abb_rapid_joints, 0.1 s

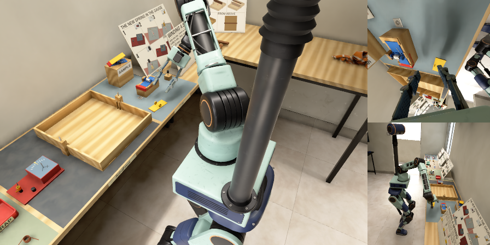R joints 43 56 -20 80 52 80 -8, 449 -320 82, 30 58 -75, -89 -12 -44, 56. Torso joints 349. Base. Camera -118 492 732, 36 -65 -67, -87 -48 0
MoveAbsJ [42.7,55.6,-20.1,79.7,51.6,80.4,-8.1], vmax, fine, tool0;
g_MoveTo 55.9;
Set_torso [349.2];
Set_base [0.0,0.0,0.0];

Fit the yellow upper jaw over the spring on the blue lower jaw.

MoveAbsJ [43.4,63.6,-21.6,70.8,50.5,90.0,10.9], vmax, fine, tool0;
Set_base [0.0,0.1,0.0];
